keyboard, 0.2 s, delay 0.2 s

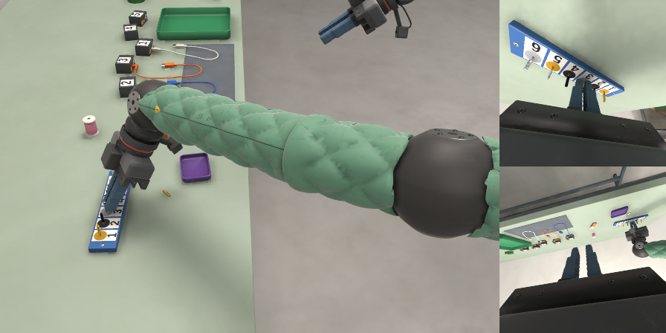R 162 479 1019, -81 59 -3, 3 0 -100, 13. L -256 653 691, -45 86 -22, 43 0 -90, 4. Camera 686, 0 64 77, 100 0 0

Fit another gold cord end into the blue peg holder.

L> z15
